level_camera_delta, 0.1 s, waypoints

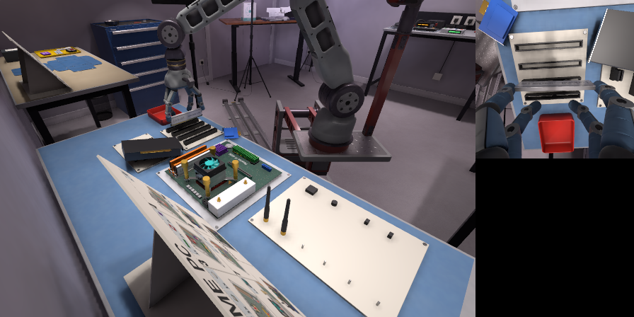R -199 357 793, 0 100 0, -75 0 -66, 121, tips 18 -69 147, 18 68 147, -18 31 151, -18 -32 151. Base. Camera 439, 0 59 81, 100 1 0

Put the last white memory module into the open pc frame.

R532461351501496499485t500524504i500464503m500500500r500500500 B500500500
